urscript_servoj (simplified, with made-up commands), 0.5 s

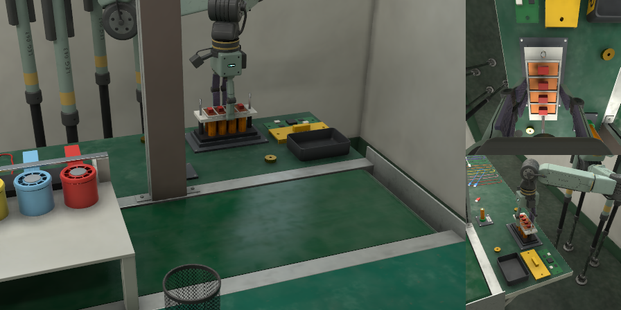R joints -50 103 83 107 75 93 57, 696 -40 84, 0 0 -100, 91 -42 0, 57. Torso joints 547. Camera 1673 -971 633, -64 63 -45, 70 72 1
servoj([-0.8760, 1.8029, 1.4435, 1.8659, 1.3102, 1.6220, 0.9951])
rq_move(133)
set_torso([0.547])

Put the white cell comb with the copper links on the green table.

servoj([-0.8759, 1.8142, 1.4290, 1.8586, 1.2958, 1.6336, 0.9978])
rq_move(153)
